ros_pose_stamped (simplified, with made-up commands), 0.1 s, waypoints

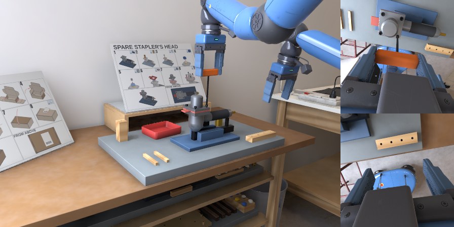R 524 -169 203, 20 0 -98, -3 -100 0, 94. L 642 54 291, 1 0 -100, 0 -100 0, 75. Base. Camera -102 741 419, 79 -56 -27, -58 -82 2
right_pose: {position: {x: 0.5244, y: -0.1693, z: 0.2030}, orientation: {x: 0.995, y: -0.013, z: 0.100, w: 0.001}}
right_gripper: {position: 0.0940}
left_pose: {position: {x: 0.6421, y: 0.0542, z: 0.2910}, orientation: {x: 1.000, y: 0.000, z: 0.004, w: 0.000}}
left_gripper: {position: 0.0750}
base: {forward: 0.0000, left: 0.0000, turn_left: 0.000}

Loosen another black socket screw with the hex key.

right_pose: {position: {x: 0.5250, y: -0.1687, z: 0.2028}, orientation: {x: 0.996, y: -0.014, z: 0.093, w: 0.001}}
left_pose: {position: {x: 0.6418, y: 0.0537, z: 0.2897}, orientation: {x: 0.917, y: 0.399, z: 0.000, w: -0.001}}
left_gripper: {position: 0.0654}
